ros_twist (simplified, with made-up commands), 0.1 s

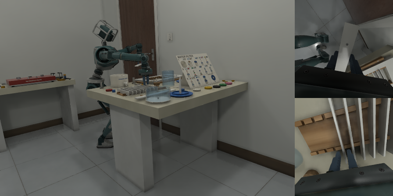R 455 -617 789, 0 0 -100, -86 -52 0, 21. L 400 200 912, 0 0 -100, 99 -14 0, 35. Base. Camera 447 -2347 1055, 1 97 -22, 100 -2 -6

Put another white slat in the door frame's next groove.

right_twist: {linear: {x: 0.004, y: -0.002, z: -0.035}, angular: {x: 0.00, y: 0.00, z: 0.00}}
right_gripper: {position: 0.021}
left_twist: {linear: {x: 0.000, y: 0.000, z: 0.000}, angular: {x: 0.00, y: 0.00, z: 0.00}}
left_gripper: {position: 0.000}
cmd_vel: {linear: {x: 0.000, y: 0.000}, angular: {z: 0.00}}
